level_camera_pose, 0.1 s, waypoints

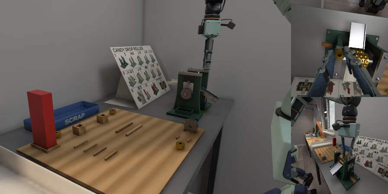R 277 108 927, 0 100 -1, -12 -1 -99, 24. Base. Camera 312, 1 28 96, 100 -3 0
R569527482500600499488499401024 B500500500

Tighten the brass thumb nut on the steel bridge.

R569527482500600499429499430013
